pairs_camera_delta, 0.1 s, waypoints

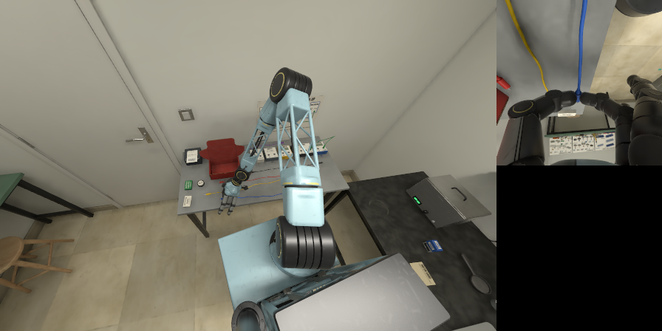R -156 212 1059, -48 65 59, 17 73 -66, 4, tips 0 -16 158, 30 93 177, 0 11 161, -30 94 177. Camera 1026, 0 -60 -80

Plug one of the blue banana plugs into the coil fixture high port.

position x=+10 y=-57 z=-43 rotation rx=+0.1 ry=+0.1 rz=-0.2 grip=-3 thumb thumb_x=+0 thumb_y=+11 thumb_z=-6 index index_x=+0 index_y=+1 index_z=+0 middle middle_x=+0 middle_y=-18 middle_z=-11 ring ring_x=+0 ring_y=+1 ring_z=+0
